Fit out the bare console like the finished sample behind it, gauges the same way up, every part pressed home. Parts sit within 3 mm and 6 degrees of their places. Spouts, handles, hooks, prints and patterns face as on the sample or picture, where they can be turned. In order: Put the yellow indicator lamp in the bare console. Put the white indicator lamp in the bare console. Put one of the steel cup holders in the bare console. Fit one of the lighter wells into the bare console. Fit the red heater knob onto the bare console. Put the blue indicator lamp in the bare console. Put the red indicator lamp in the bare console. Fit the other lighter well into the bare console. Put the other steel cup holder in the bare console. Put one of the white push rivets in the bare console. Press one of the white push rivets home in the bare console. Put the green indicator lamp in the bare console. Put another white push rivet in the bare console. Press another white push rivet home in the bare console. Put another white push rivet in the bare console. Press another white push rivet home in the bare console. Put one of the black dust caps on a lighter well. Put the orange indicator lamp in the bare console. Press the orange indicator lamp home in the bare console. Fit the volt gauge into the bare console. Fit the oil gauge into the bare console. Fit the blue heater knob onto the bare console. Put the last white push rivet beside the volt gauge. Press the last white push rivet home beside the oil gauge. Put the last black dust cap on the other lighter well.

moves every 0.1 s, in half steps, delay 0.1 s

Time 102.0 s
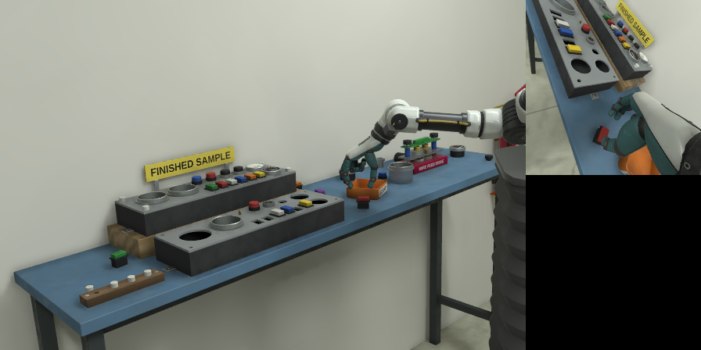C514 R563617667500600500402500522040t515519625i524574626m506575625r490540566l478540559e660568630

R503508501
R502502499
hold
hold
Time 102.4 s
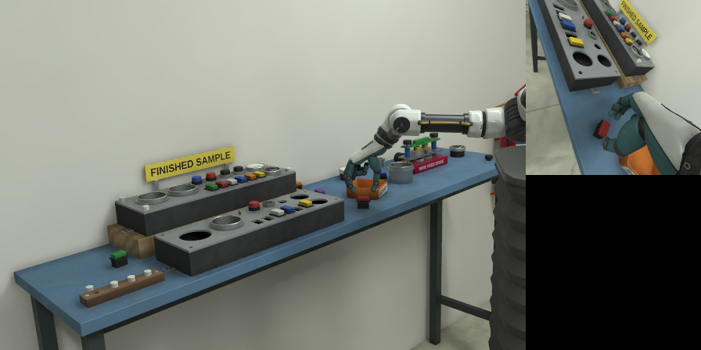C514 R564619668500600500402500521040t515519625i524574626m506575625r490540566l478540559e661569630

R499504498
R498512497
R498518497
R501522497
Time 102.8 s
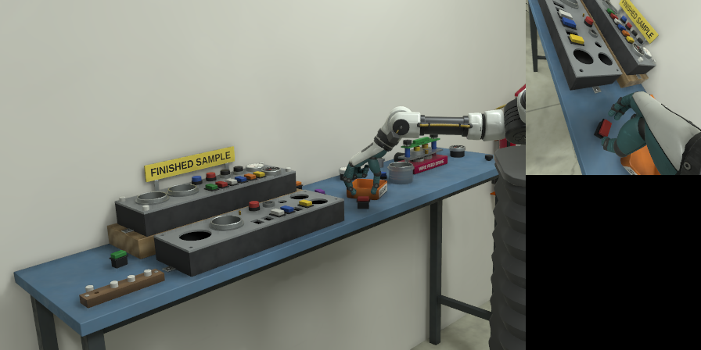C514 R563622668500600500402500521040t515519625i524574626m506575625r490540566l478540559e659571629

R501518497
R501510497
R499504498
hold
